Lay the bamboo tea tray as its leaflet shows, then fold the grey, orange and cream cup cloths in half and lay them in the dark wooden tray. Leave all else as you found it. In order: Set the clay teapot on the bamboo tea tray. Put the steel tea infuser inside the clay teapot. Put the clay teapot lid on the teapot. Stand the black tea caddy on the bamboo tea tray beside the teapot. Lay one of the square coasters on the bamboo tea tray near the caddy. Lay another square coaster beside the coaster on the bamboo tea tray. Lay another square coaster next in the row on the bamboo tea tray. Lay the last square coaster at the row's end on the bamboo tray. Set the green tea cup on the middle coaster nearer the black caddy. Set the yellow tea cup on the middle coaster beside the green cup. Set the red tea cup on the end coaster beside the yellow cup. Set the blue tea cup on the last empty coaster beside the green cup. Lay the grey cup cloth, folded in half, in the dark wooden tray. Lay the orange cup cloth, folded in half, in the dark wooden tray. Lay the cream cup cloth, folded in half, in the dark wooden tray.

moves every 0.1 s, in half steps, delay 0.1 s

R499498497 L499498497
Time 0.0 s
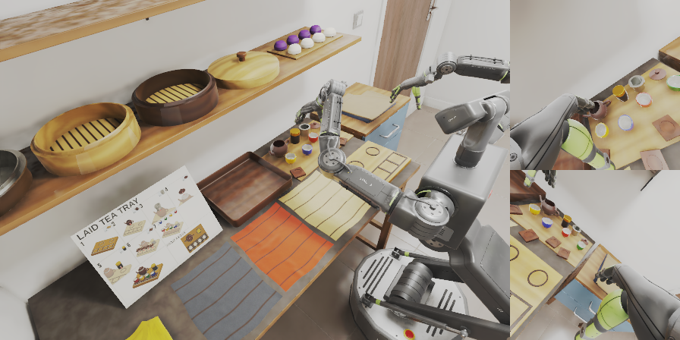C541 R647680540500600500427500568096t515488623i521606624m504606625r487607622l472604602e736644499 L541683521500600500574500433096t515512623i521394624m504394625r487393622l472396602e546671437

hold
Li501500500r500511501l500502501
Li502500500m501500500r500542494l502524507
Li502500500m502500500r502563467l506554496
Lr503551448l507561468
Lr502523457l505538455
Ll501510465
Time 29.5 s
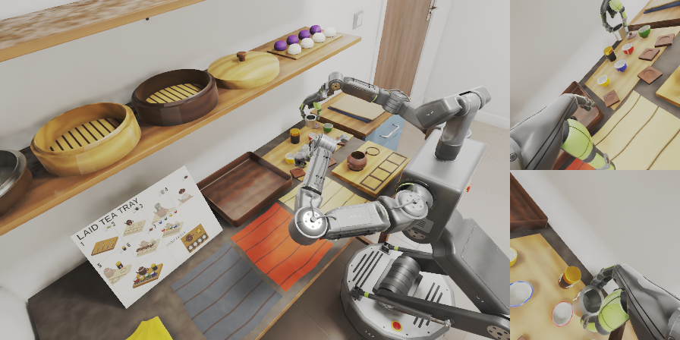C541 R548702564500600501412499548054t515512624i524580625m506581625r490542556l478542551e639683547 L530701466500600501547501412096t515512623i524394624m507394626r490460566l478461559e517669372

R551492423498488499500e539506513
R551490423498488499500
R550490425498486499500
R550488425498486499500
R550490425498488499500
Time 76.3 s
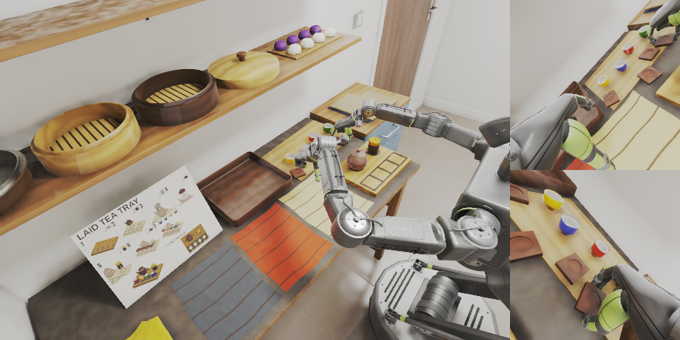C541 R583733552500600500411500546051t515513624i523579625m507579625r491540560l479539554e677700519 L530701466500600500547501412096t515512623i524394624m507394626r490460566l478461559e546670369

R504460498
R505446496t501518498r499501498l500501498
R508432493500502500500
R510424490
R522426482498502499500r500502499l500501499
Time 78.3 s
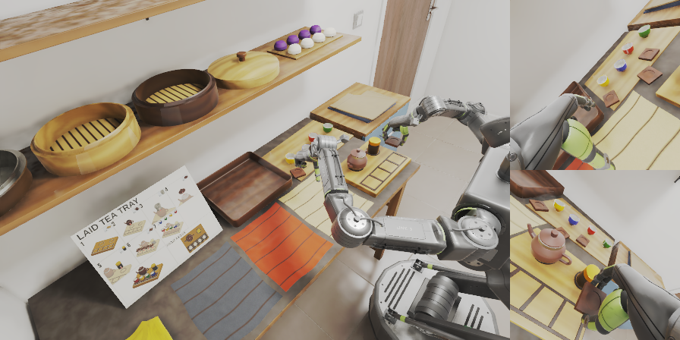C541 R631709510500600500431500573051t515513624i524579625m506579625r490542556l478542551e712691522 L530701466500600500547501412096t515512623i524394624m507394626r490460566l478461559e546670369

R521562480
R511556488
R507544495e518506492
R505530496
R505514496
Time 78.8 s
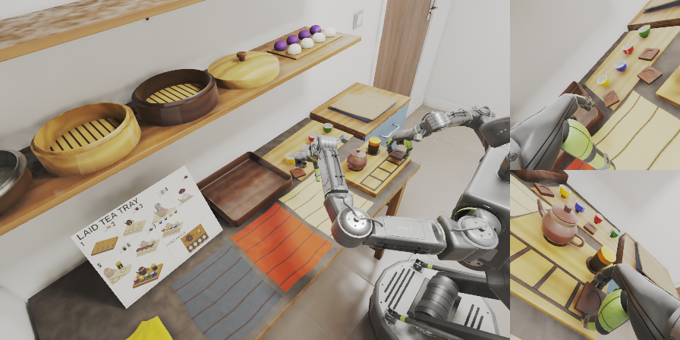C541 R636724506500600500432500573051t515513624i524579625m506579625r490543556l478542551e720695520 L530701466500600500547501412096t515512623i524394624m507394626r490460566l478461559e546670369

R502504497
hold
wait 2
R498500499500502500500
R497502501
R498504499500502500500
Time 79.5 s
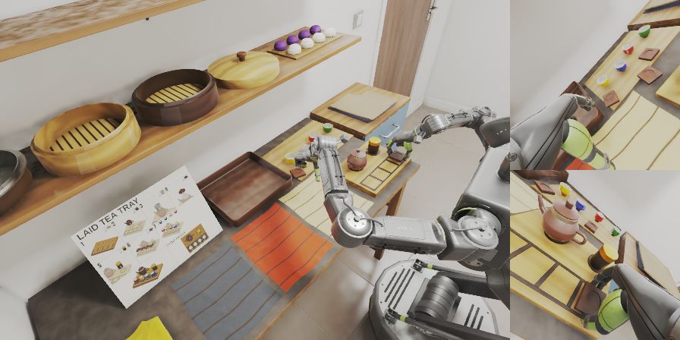C541 R636725506500600500432500574051t515513624i524579625m506579625r490543556l478542551e721695519 L530701466500600500547501412096t515512623i524394624m507394626r490460566l478461559e546670369

R498506499
R498506499
R501506498
R501506498
R501498498
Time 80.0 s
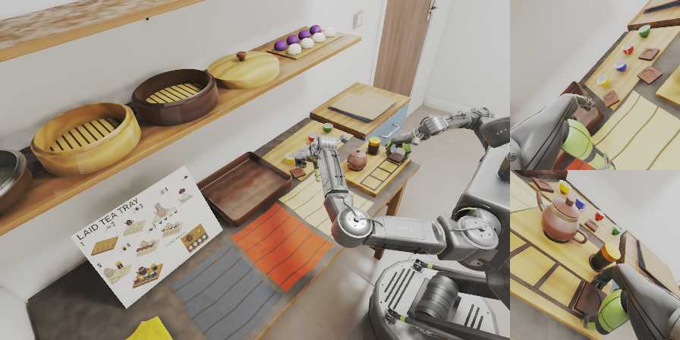C541 R635727506500600500433500574051t515513624i524579625m506579625r490543556l478542551e720696519 L530701466500600500547501412096t515512623i524394624m507394626r490460566l478461559e546670369

hold
hold
hold
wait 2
R503498499
Rt500514498i499493499m500494499
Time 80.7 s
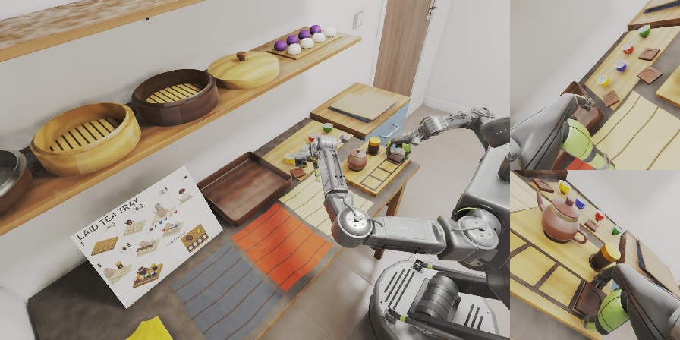C541 R635727506500600500433500574051t515513624i524579625m506579625r490543556l478542551e720696519 L530701466500600500547501412096t515512623i524394624m507394626r490460566l478461559e546670369

R503498499t500505500i500498500m500498500
Rt500499500i500501500m500501500
Rt500497500i500503500m500503500
Rt500496500i500505500m500505500
Rt500495500i500507500m500507500r500498503l500499504
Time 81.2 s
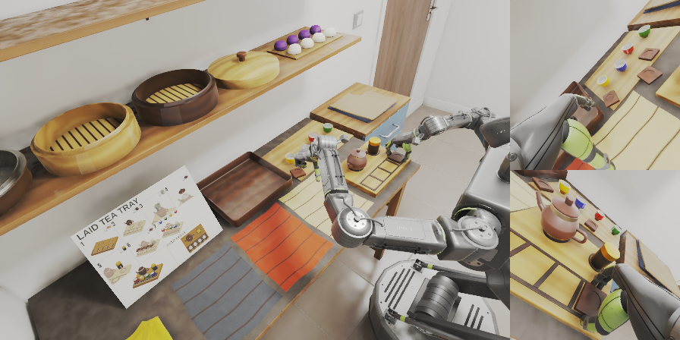C541 R635727507500600500433500574056t515510624i523581625m506581625r490543556l478542551e721696519 L530701466500600500547501412096t515512623i524394624m507394626r490460566l478461559e546670369

Rt500497500i500505500m500507500r500497504l500499503
Ri500502500m500506500r500498506l501498505
Rm500501500l500500503
Rm500499500r500500502l500500503
Rr500500502l500500503
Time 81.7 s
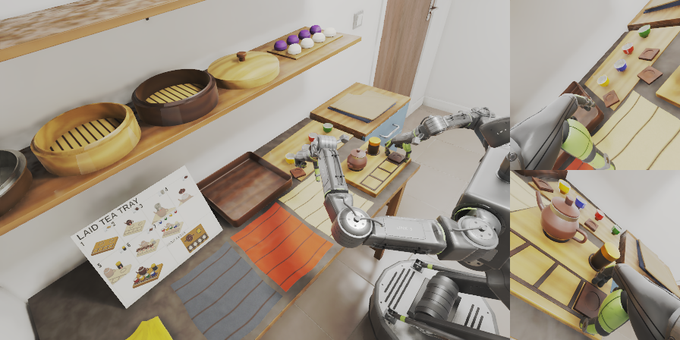C541 R635727507500600500433500574066t515507624i523587625m506588625r490540562l478540556e721696519 L530701466500600500547501412096t515512623i524394624m507394626r490460566l478461559e546670369

Rr500500502l500500502
hold
R501496498t500497500i500503500m500502500r500500502l500500501
R501486498
R501472498m500502500l501499501
R501458498
R498446499
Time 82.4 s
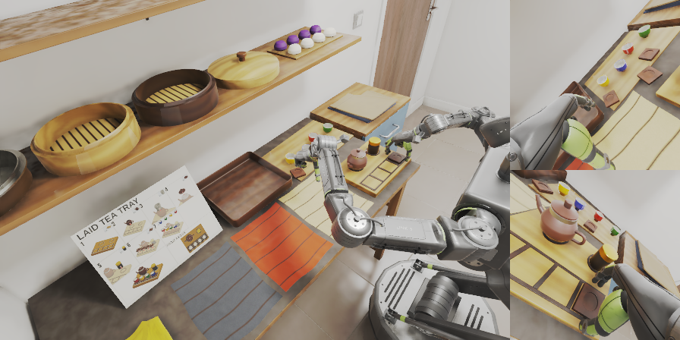C541 R635724507500600500433500574070t515504624i524589625m506589625r490540565l478540559e720695520 L530701466500600500547501412096t515512623i524394624m507394626r490460566l478461559e546670369

R492432502501498498500
R482426508
R456444521502498501500
R430468534502498501500
R418488539500498500500
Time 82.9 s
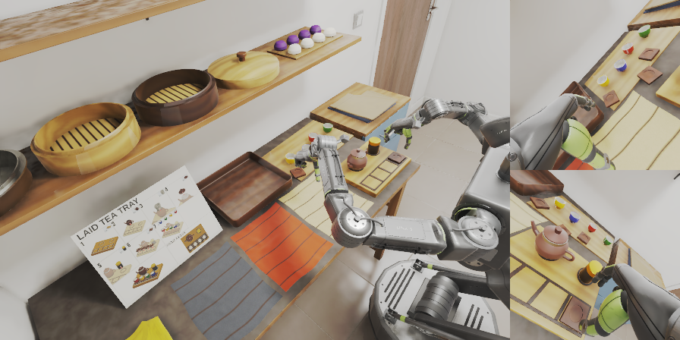C541 R630708509500600500432500574070t515504624i524589625m506589625r490540566l479539560e710691522 L530701466499600500547501412096t515512623i524394624m507394626r490460566l478461559e546670369

R415496541
R415500541502498501500e434498499
R416500542e437494497
R416500542
R415500541501498503500
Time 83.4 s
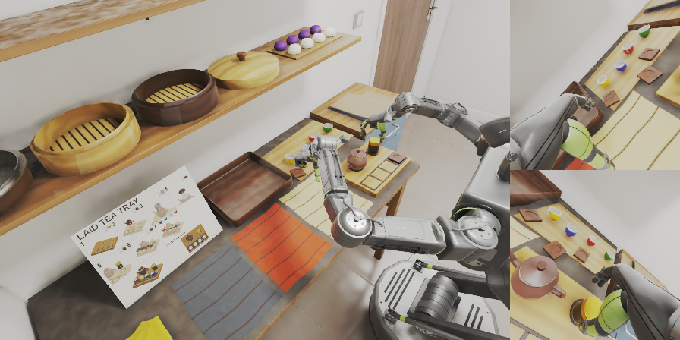C541 R607707521501600500431501572070t515504624i524589625m506589625r490540566l479539560e691691523 L530701466500600500547501412096t515512623i524394624m507394626r490460566l478461559e546669369

R414500543
R414502543
R416506542
R419512541502498504500
R426528536
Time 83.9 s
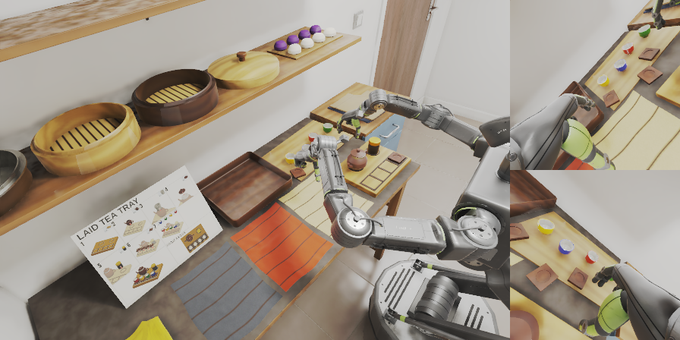C541 R583708532502600499430502571070t515504624i524589625m506589625r490540566l479539560e672689519 L530701466500600500547501412096t515512623i524394624m507394626r490460566l478461559e546669369

R439546530
R457552524e469514482
R472550516e479514488
R483538509e486512492
R490528506
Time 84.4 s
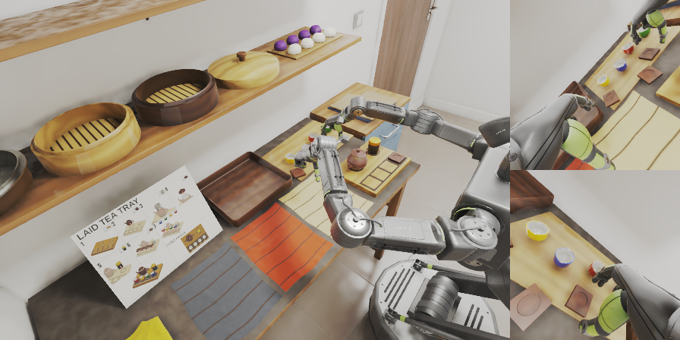C541 R568720540501600500429501571070t515504624i524589625m506589625r490540566l479539560e660691514 L530701466500600500547501412096t515512623i524394624m507394626r490460566l478461559e546670369

R496512502
hold
R503498499
hold
hold
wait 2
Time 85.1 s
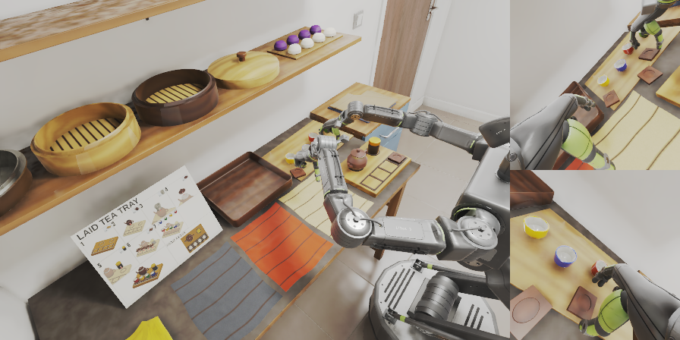C541 R567724541500600500429500571070t515504624i524589625m506589625r490540566l479539560e659692513 L530701466500600500547501412096t515512623i524394624m507394626r490460566l478461559e546670369

R502498501
hold
R503498499
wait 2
R501506498
R500516500
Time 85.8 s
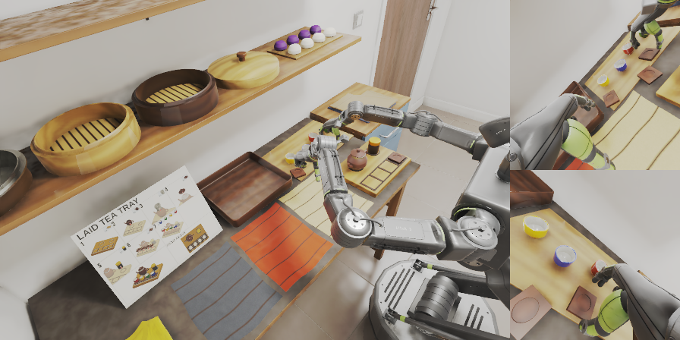C541 R567724541500600500429500571070t515504624i524589625m506589625r490540566l479539560e659692513 L530701466500600500547501412096t515512623i524394624m507394626r490460566l478461559e546670369

R500526500
R500528500
R501526498
R503520499
R503510499
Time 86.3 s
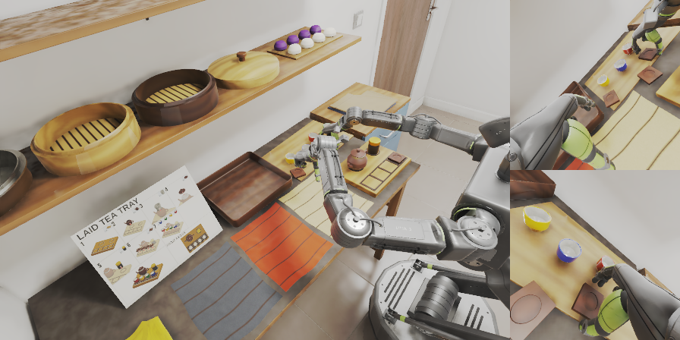C541 R566731541500600500429500571070t515504624i524589625m506589625r490540566l479539560e659696513 L530701466500600500547501412096t515512623i524394624m507394626r490460566l478461559e546670369

hold
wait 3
R503500499
R503502499
R502504501
hold
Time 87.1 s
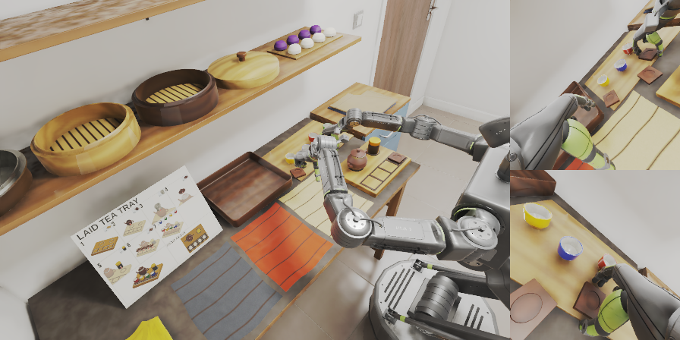C541 R567733541500600500429500571070t515504624i524589625m506589625r490540566l479539560e660697513 L530701466500600500547501412096t515512623i524394624m507394626r490460566l478461559e546670369

R501500498
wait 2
Rm500501501
Rt500506500i500495500m500495501
hold
Ri500495500
Rt500505500i500495500m500495500
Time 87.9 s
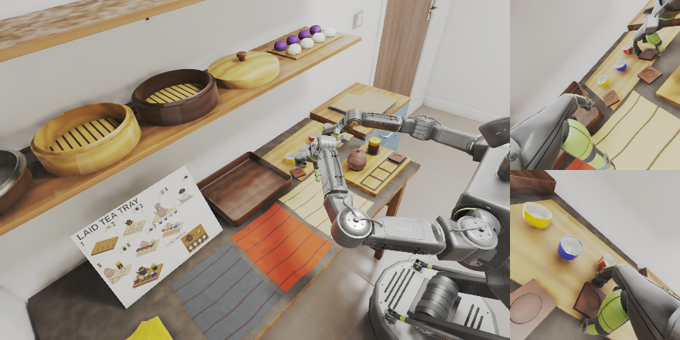C541 R566733541500600500429500571063t515508624i524586625m506587626r490540566l479539560e660697512 L530701466500600501547501412096t515512623i524394624m507394626r490460566l478461559e546670369

Rt500505500i500495500m500495500
Ri500495500m500495500
Rt500499500i500499500m500495500
Rt500499500m500495500
Rm500495500
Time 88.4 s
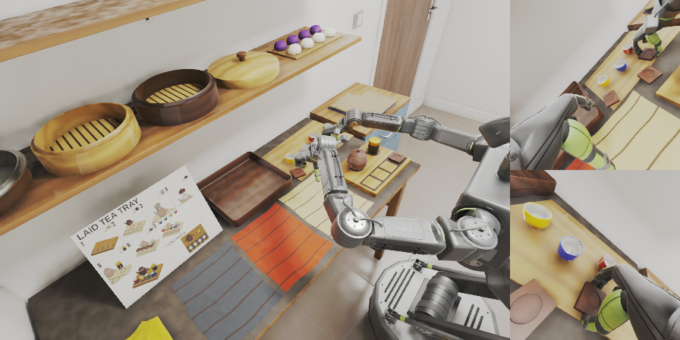C541 R566733541500600500429500571055t515512624i524581625m506582626r490540566l479539560e660697512 L530701466500600500547501412096t515512623i524394624m507394626r490460566l478461559e546670369

Rm500495500
Rm500494500
Rt500507500i500497500m500497499
Rt501514499i500494500m500495499r500500497l500500498
Rt501520498i499492499m500493498
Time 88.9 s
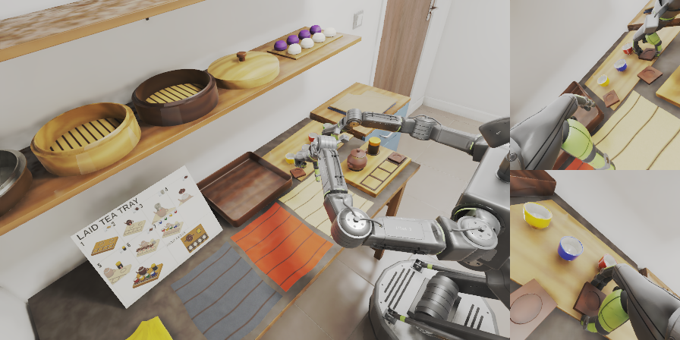C541 R566733541500600500429500571053t515511624i524580625m506579625r490540566l479539560e660697512 L530701466500600501547501412096t515512623i524394624m507394626r490460566l478461559e546670369

Rt501518498m500492498r500500497l501500497
Rt501519498i499491499m500490498r500500497
Rl501501497
Rr500500497
hold
R503498499r500500497l500500498
R504488500
